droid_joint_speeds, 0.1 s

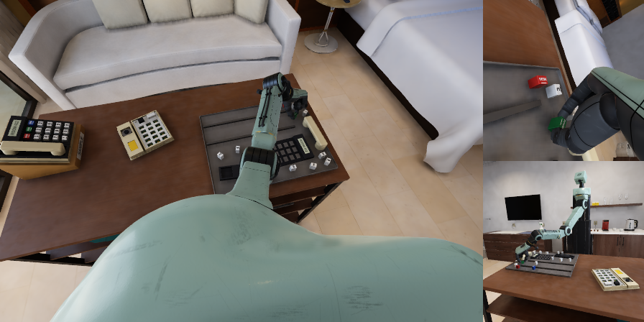R joints 33 43 54 -35 -70 26, 638 -493 834, -28 -20 -94, 49 -87 4, 7, tips 19 37 149, 21 72 150, 8 53 83, -13 48 74. Torso joints 605. Base. Head -20 60. Camera 92 -23 1567, 46 -17 -87, -35 -94 0

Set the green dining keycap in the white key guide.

[0.00, 0.01, 0.28, 0.05, -0.24, -0.17, 1.00, 0.000, 0.000, 0.000, -0.004, 0.009, 0.002, 0.000, 0.001, -0.016, 0.000, 0.010, -0.017, 0.000, 0.000, 0.000, 0.00, 0.00, 0.00]
